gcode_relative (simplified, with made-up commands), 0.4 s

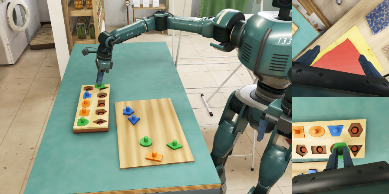R 482 -590 99, 22 -12 -97, -46 -89 0, 15. L 479 254 239, 0 0 -100, 0 100 0, 110. Base. Camera 1133 421 755, -58 -62 -53, -73 69 0

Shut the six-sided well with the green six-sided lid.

T1 G91 G1 X12.5 Y-66.0 Z-13.9 A-0.1 B0.2 C-0.2 S11.9
